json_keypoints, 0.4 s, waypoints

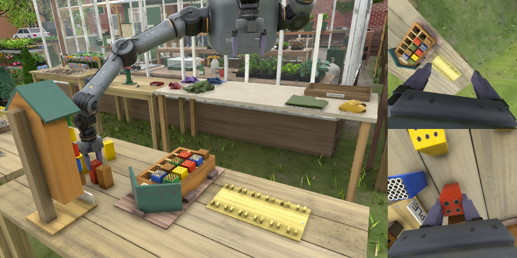R 329 -709 87, 0 0 -100, -70 72 0, 43. L 318 -40 527, 0 0 -100, 0 100 0, 94. Base. Camera 1383 -300 657, -93 3 -38, 5 100 -5
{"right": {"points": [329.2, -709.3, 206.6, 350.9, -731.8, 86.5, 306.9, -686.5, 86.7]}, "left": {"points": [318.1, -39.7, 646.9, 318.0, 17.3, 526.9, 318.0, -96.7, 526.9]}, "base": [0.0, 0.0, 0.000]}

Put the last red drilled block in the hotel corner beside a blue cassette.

{"right": {"points": [329.6, -709.9, 274.7, 348.0, -729.0, 154.6, 310.7, -690.6, 154.7]}, "left": {"points": [318.1, -39.9, 647.0, 318.0, 17.1, 527.0, 318.1, -96.9, 527.0]}, "base": [0.0, 0.1, 0.000]}
